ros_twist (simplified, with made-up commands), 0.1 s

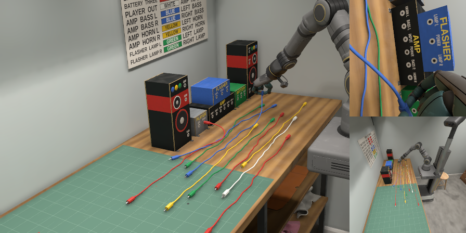R 517 -289 89, 13 -49 -86, 95 32 -3, 3, tips 14 28 90, 15 48 92, 6 38 54. Base. Camera -164 1314 664, 54 -76 -35, -83 -56 -7

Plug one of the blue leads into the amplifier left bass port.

twist: {linear: {x: 0.035, y: 0.094, z: 0.019}, angular: {x: -0.02, y: 0.17, z: 0.66}}
gripper: {position: 0.000}
thumb: {thumb_x: 0.000, thumb_y: 0.000, thumb_z: 0.000}
index: {index_x: 0.000, index_y: 0.000, index_z: 0.000}
middle: {middle_x: 0.000, middle_y: 0.000, middle_z: 0.000}
cmd_vel: {linear: {x: 0.000, y: 0.000}, angular: {z: 0.00}}
